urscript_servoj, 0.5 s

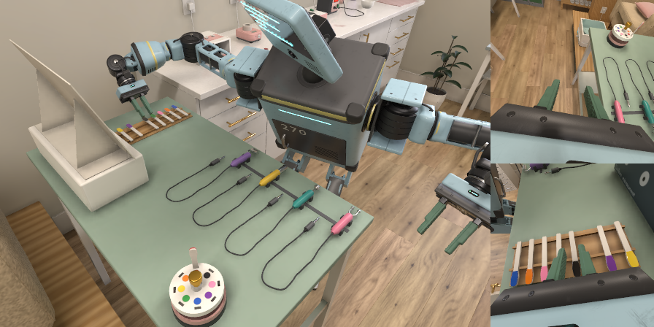R joints 106 113 -81 82 -37 98 -107, 269 -603 56, 18 71 -68, 97 -23 1, 24. L joints 122 97 -66 124 -80 59 4, 475 401 172, 69 -32 -65, -43 -90 0, 47. Torso joints 308. Base. Camera 1007 271 685, -67 -39 -63, -50 86 0
servoj([1.8446, 1.9741, -1.4157, 1.4365, -0.6407, 1.7020, -1.8693]) # right
rq_move(199) # right
servoj([2.1361, 1.6951, -1.1560, 2.1721, -1.4019, 1.0349, 0.0776]) # left
rq_move(145) # left
set_torso([0.308])
set_base([0.000, 0.000, 0.0000])

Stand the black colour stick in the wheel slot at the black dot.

servoj([1.8363, 1.9729, -1.4195, 1.4373, -0.6428, 1.6916, -1.8518]) # right
set_base([0.000, 0.000, -0.0003])
